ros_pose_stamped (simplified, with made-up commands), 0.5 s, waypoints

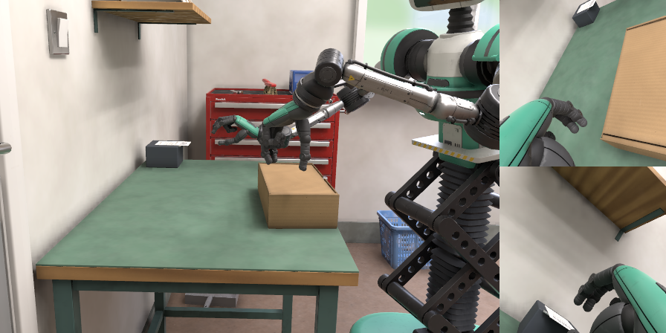R 606 -457 888, 84 -27 -47, 46 -12 88, 30, tips 15 25 124, 23 69 125, 6 69 125, -10 40 66, -22 39 60. L 608 198 943, 0 0 -100, -48 87 0, 70, tips 15 -4 124, 24 -89 125, 6 -89 125, -10 -41 66, -22 -39 60. Base. Camera 959 1110 1152, -28 -93 -22, -96 28 2
right_pose: {position: {x: 0.6058, y: -0.4569, z: 0.8876}, orientation: {x: 0.687, y: 0.514, z: 0.299, w: 0.418}}
right_gripper: {position: 0.0295}
right_thumb: {thumb_x: 0.0147, thumb_y: 0.0247, thumb_z: 0.1241}
right_index: {index_x: 0.0234, index_y: 0.0693, index_z: 0.1253}
right_middle: {middle_x: 0.0061, middle_y: 0.0693, middle_z: 0.1250}
right_ring: {ring_x: -0.0102, ring_y: 0.0401, ring_z: 0.0661}
right_little: {little_x: -0.0217, little_y: 0.0393, little_z: 0.0597}
left_pose: {position: {x: 0.6076, y: 0.1983, z: 0.9430}, orientation: {x: -0.250, y: 0.968, z: -0.001, w: 0.002}}
left_gripper: {position: 0.0698}
left_thumb: {thumb_x: 0.0149, thumb_y: -0.0044, thumb_z: 0.1243}
left_index: {index_x: 0.0237, index_y: -0.0893, index_z: 0.1249}
left_middle: {middle_x: 0.0064, middle_y: -0.0890, middle_z: 0.1253}
left_ring: {ring_x: -0.0097, ring_y: -0.0407, ring_z: 0.0660}
left_little: {little_x: -0.0216, little_y: -0.0391, little_z: 0.0596}
base: {forward: 0.0000, left: 0.0000, turn_left: 0.000}

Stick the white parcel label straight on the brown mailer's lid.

right_pose: {position: {x: 0.6713, y: -0.5084, z: 0.8605}, orientation: {x: 0.688, y: 0.513, z: 0.298, w: 0.418}}
right_thumb: {thumb_x: 0.0148, thumb_y: 0.0251, thumb_z: 0.1243}
right_index: {index_x: 0.0234, index_y: 0.0689, index_z: 0.1254}
right_middle: {middle_x: 0.0061, middle_y: 0.0695, middle_z: 0.1251}
right_ring: {ring_x: -0.0103, ring_y: 0.0400, ring_z: 0.0664}
right_little: {little_x: -0.0215, little_y: 0.0394, little_z: 0.0597}
left_pose: {position: {x: 0.6078, y: 0.1983, z: 0.9424}, orientation: {x: -0.250, y: 0.968, z: -0.001, w: 0.002}}
left_gripper: {position: 0.0701}
left_thumb: {thumb_x: 0.0150, thumb_y: -0.0038, thumb_z: 0.1242}
left_index: {index_x: 0.0237, index_y: -0.0886, index_z: 0.1248}
left_middle: {middle_x: 0.0064, middle_y: -0.0892, middle_z: 0.1253}
left_ring: {ring_x: -0.0097, ring_y: -0.0409, ring_z: 0.0662}
left_little: {little_x: -0.0214, little_y: -0.0391, little_z: 0.0596}
